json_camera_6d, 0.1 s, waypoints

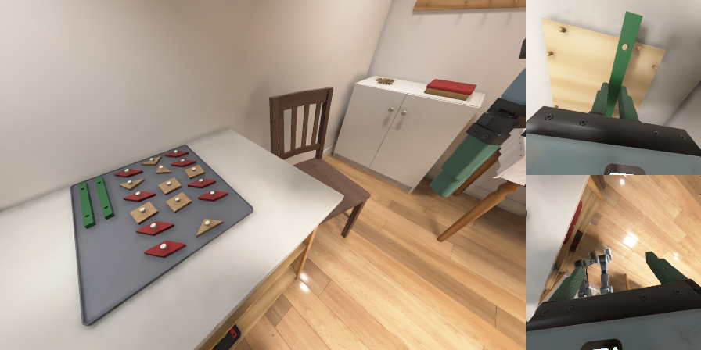R 279 12 210, 0 75 66, 100 1 -1, 110. L -690 251 238, 1 75 66, -69 49 -54, 19. Base. Head 0 41. Camera 423, 0 -75 -66
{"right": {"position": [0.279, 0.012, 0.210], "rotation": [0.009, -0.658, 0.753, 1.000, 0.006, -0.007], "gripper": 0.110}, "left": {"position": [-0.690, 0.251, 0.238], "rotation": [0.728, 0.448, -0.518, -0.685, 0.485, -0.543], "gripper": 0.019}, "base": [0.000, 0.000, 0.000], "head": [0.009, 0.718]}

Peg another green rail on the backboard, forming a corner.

{"right": {"position": [0.278, 0.012, 0.210], "rotation": [0.009, -0.658, 0.753, 1.000, 0.006, -0.007], "gripper": 0.110}, "left": {"position": [-0.742, 0.283, 0.232], "rotation": [0.734, 0.444, -0.513, -0.679, 0.490, -0.548], "gripper": 0.000}, "base": [0.000, 0.000, 0.000], "head": [0.009, 0.718]}
